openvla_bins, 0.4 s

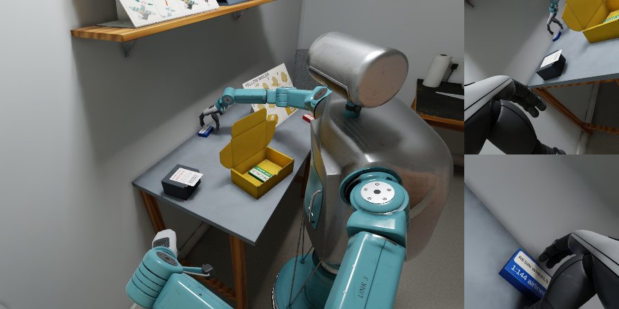R -123 -159 1369, -3 78 62, -92 -27 29, 79, tips 15 0 124, 21 94 125, 4 94 125. L -144 259 607, 0 69 72, 33 68 -65, 62, tips 15 -8 125, 21 -86 125, 4 -85 125. Base. Camera 734, -5 -80 -60

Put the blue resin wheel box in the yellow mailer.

118 134 131 129 127 130 250 128 122 128 128 133 128 128 134 128 128 128 128 128 128 128 165 128 128 128 128 128 128 128 128 128 128 128 128
